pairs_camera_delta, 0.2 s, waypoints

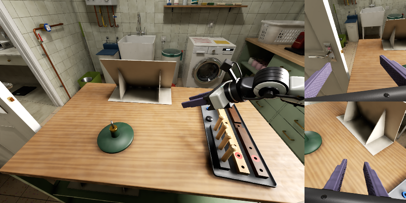R 155 2 511, -50 18 85, 74 -43 52, 44. L -492 33 232, -11 -24 96, 99 -8 9, 128. Base. Camera 503, 0 -78 -63

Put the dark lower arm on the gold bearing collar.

R: position x=+56 y=+4 z=-3 rotation rx=-1.0 ry=+6.1 rz=+4.3 | L: position x=+0 y=+0 z=+0 rotation rx=+0.0 ry=+0.0 rz=+0.1
